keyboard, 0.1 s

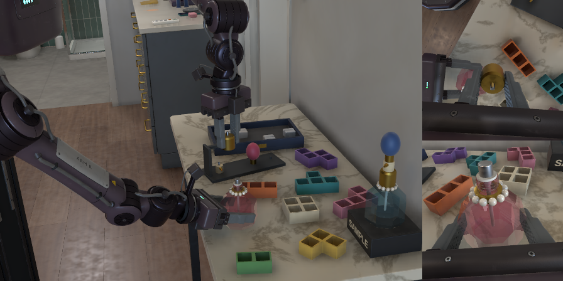R 30 623 1057, 82 35 46, 49 0 -87, 76. L 13 491 1148, 0 100 1, 78 0 63, 31. Base. Camera 657, -2 39 92, 100 5 0

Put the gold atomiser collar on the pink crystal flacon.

R> x11 L> d5 f2 s24 q4 x9
